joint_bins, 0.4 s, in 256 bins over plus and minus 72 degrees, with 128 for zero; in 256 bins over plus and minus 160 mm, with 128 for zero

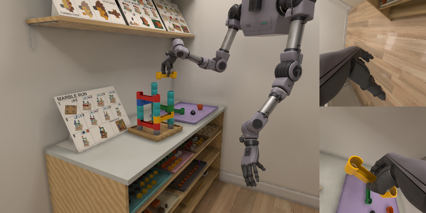R joints 13 5 100 -31 -100 65, 469 -401 1061, 0 0 -100, 26 -97 0, 22, tips 15 27 124, 22 64 125, 5 63 125, -12 43 56, -28 40 51. L joints 9 9 39 147 37 -152, 323 352 661, -40 37 -84, -91 -28 31, 96, tips 15 12 123, 26 -105 124, 5 -106 125, -16 -106 122, -40 -102 103. Torso joints 636. Base. Camera 1065 1065 1224, -34 -91 -24, -94 35 0

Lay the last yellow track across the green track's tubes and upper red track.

133 124 126 126 129 120 18 128 128 128 128 128 128 128 128 128 128 128 128 128 128 128 128 128 128 128 128 128 255 128 128 128 128 128 128 128 128 128 128 128 128 128 128 128 128 128 128 128
